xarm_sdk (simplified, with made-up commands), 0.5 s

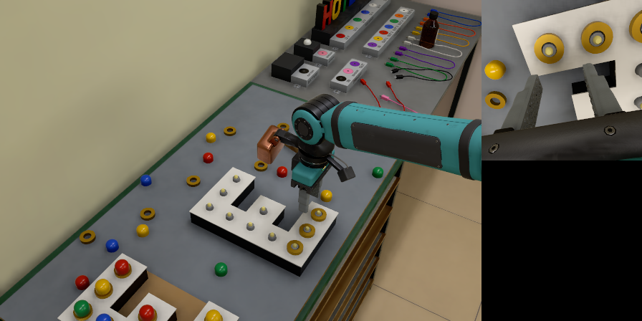R 683 -116 103, 1 0 -100, -7 100 0, 47. Camera 309 613 927, 46 -59 -66, -80 -60 -2
arm.set_servo_cartesian([683.2, -116.0, 103.4, 179.9, 0.4, -176.0])
arm.set_gripper_position(359)

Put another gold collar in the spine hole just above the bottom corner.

arm.set_servo_cartesian([735.3, -215.0, 57.7, 180.1, 0.1, -176.0])
arm.set_gripper_position(384)
